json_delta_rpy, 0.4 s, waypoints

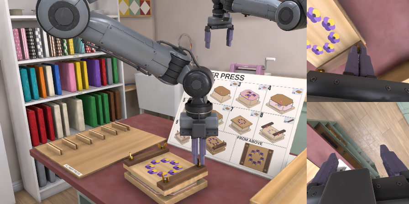R 662 -126 1200, 16 -3 -99, -2 -100 3, 94. L 120 211 944, 0 0 -100, -39 -92 0, 7. Base. Camera -509 491 1286, 94 -24 -26, -26 -96 -4

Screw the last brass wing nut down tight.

{"right": {"position": {"x": 0.0, "y": -0.1, "z": 0.1}}, "left": {"position": {"x": -0.4, "y": -0.9, "z": 0.0}, "rotation": {"roll": 0.2, "pitch": 0.0, "yaw": -51.2}, "grip": 0.04}, "base": {"forward": -0.1, "left": -0.1, "turn_left": 0.0}}
